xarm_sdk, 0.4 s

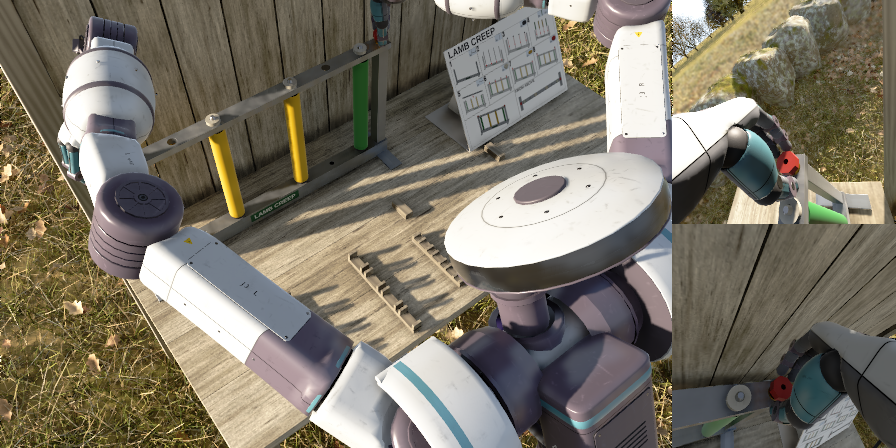R 894 -365 405, 0 -1 -100, 82 -58 0, 40, tips 21 28 153, 33 88 155, 9 89 154. L 896 354 409, 0 0 -100, 41 -91 0, 40, tips 21 -28 153, 33 -88 154, 9 -88 154. Base. Camera -99 435 1326, 51 -33 -80, -58 -82 -4
right.set_servo_cartesian([894.2, -364.5, 405.5, 179.9, 0.3, 54.8])
right.set_gripper_position(289)
right.move_thumb(21.5, 27.6, 153.2)
right.move_index(33.3, 88.3, 154.5)
right.move_middle(9.4, 88.6, 154.0)
left.set_servo_cartesian([895.9, 353.5, 409.0, 179.9, 0.3, 24.4])
left.set_gripper_position(288)
left.move_thumb(21.5, -27.5, 153.4)
left.move_index(33.4, -88.4, 154.5)
left.move_middle(8.9, -88.2, 154.2)
base.move(0.0, 0.0, 0.0)

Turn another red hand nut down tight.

right.set_servo_cartesian([896.6, -366.6, 405.5, 179.9, 0.3, 54.8])
right.set_gripper_position(218)
right.move_thumb(21.5, 28.9, 153.3)
right.move_index(34.0, 79.7, 154.5)
right.move_middle(9.4, 81.7, 154.0)
left.set_servo_cartesian([895.9, 353.6, 409.0, 179.9, 0.3, 24.4])
left.set_gripper_position(287)
left.move_thumb(21.4, -27.7, 153.4)
left.move_index(33.3, -88.5, 154.4)
left.move_middle(8.8, -88.0, 153.8)
base.move(0.1, -0.1, 0.0)
